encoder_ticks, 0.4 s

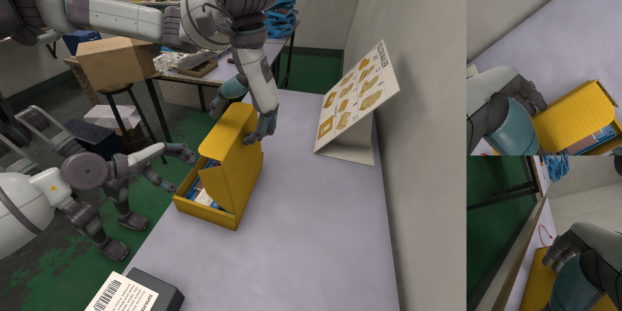R joints 82 48 -83 120 30 -25 -15, 644 26 51, 67 22 -71, -10 97 20, 81, tips 21 7 153, 30 109 154, 6 108 154. L joints 102 21 -57 75 65 -110 45, 805 58 251, -56 2 -83, -83 0 56, 77, tips 22 -13 154, 30 -108 155, 6 -111 154. Torso joints 435. Base. Camera 961 -302 533, -29 66 -70, 93 36 -5
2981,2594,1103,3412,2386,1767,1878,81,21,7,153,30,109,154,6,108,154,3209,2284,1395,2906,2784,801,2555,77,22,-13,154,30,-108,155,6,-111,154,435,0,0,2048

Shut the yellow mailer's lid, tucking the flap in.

2980,2590,1099,3398,2386,1776,1874,81,22,8,154,30,108,154,6,108,154,3225,2346,1299,2993,2844,881,2624,64,22,-16,153,30,-101,155,6,-103,155,435,0,0,2048
